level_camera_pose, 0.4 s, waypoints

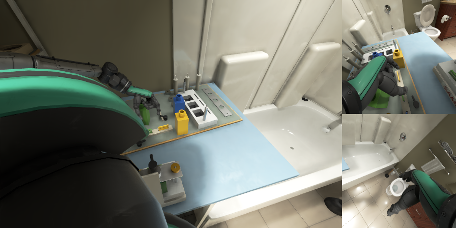R 584 45 -138, 0 100 0, 76 0 65, 96, tips 15 -12 123, 21 106 124, 4 106 125, -13 107 122, -28 104 102. L -100 399 422, 18 91 -38, -92 2 -39, 40, tips 15 -9 125, 15 -85 125, 6 -44 75, -10 -40 66, -21 -39 60. Base. Head 50 42. Camera 557, -2 69 73, 100 2 0
R646511215500600500576500565096t500500500i500500500m500500500r500500500l500500500 L475600355518591462408502461040t500500500i500500500m500500500r500500500l500500500 B500500500 E500500

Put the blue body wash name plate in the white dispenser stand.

L449619352517587453405501468040m500501499r500499500 E499499
